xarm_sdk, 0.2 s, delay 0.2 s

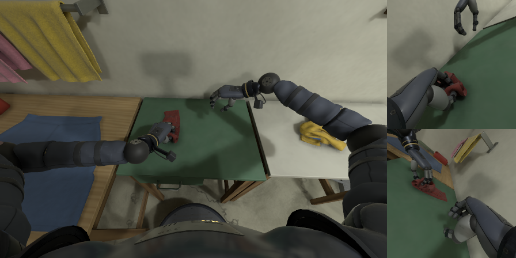R 568 -145 892, 11 29 -95, 33 89 31, 31, tips 15 24 124, 21 70 125, 4 70 125, -12 70 122, -28 72 110. L 465 81 822, 31 -13 -94, -87 35 -34, 10, tips 16 -42 119, 21 -65 124, 4 -69 124, -13 -71 122, -28 -73 109. Base. Head -3 54. Camera 123 -5 1343, 59 -4 -81, -6 -100 0
right.set_servo_cartesian([567.8, -145.5, 891.8, 162.0, 0.0, 159.9])
right.set_gripper_position(272)
right.move_thumb(14.8, 24.2, 124.0)
right.move_index(20.9, 69.8, 125.4)
right.move_middle(4.0, 69.9, 125.2)
right.move_ring(-12.4, 70.0, 121.9)
right.move_little(-28.0, 71.8, 109.5)
left.set_servo_cartesian([465.3, 80.5, 822.5, -160.4, -0.1, -112.1])
left.set_gripper_position(91)
left.move_thumb(16.5, -42.0, 119.1)
left.move_index(20.6, -65.1, 123.7)
left.move_middle(4.0, -69.4, 124.0)
left.move_ring(-12.6, -70.8, 121.9)
left.move_little(-28.0, -72.8, 109.2)
base.move(0.0, 0.0, 0.0)
head.move(-3.4, 53.9)

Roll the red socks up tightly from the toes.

right.set_servo_cartesian([567.8, -145.3, 891.8, 162.0, 0.0, 159.9])
right.set_gripper_position(274)
right.move_thumb(14.9, 24.5, 124.0)
right.move_index(20.8, 69.9, 125.4)
right.move_middle(4.0, 69.6, 125.1)
right.move_ring(-12.4, 69.8, 121.9)
right.move_little(-27.9, 71.7, 109.5)
left.set_servo_cartesian([463.8, 81.0, 820.2, -156.9, -0.1, -112.1])
left.set_gripper_position(0)
left.move_thumb(19.9, -68.1, 105.0)
left.move_index(20.2, -44.8, 116.7)
left.move_middle(4.3, -55.7, 120.4)
left.move_ring(-12.6, -63.6, 121.9)
left.move_little(-27.6, -65.9, 109.2)
head.move(-3.3, 53.8)
